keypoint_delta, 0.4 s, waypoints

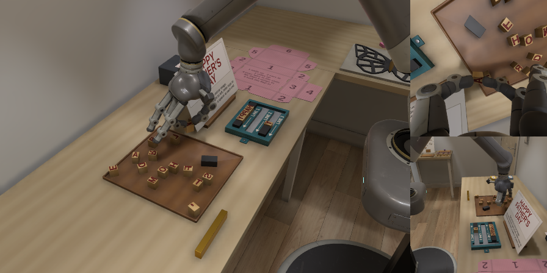R -45 615 820, -6 100 -3, -87 -7 -50, 16, tips 0 -22 158, 30 113 167, 0 18 160, -30 106 170. Camera 697, 0 63 78, 100 0 0

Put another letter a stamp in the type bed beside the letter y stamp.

R587490476482499489502499528t500503499i500497502m500495498r500499501
